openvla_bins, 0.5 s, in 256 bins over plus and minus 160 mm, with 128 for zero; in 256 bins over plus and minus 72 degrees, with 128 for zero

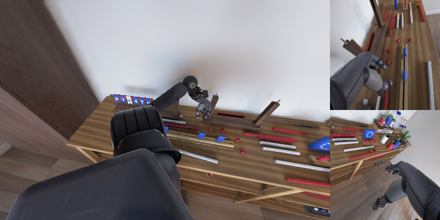R 502 296 145, 0 70 72, 94 -25 24, 96, tips 15 -12 123, 21 106 124, 4 106 125, -13 107 122, -28 104 102. L 218 40 642, -4 90 43, -94 11 -32, 22, tips 15 -21 124, 15 -73 125, 6 -43 74, -10 -40 66, -22 -40 59. Base. Head 70 46. Camera 1487, 0 -70 -72

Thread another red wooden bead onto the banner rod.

128 128 128 128 128 128 255 128 128 128 128 128 128 128 128 128 128 128 128 128 128 128 226 182 102 113 153 138 59 128 128 128 128 128 128 128 128 128 128 128 128 128 128 128 128 128 128 128 128
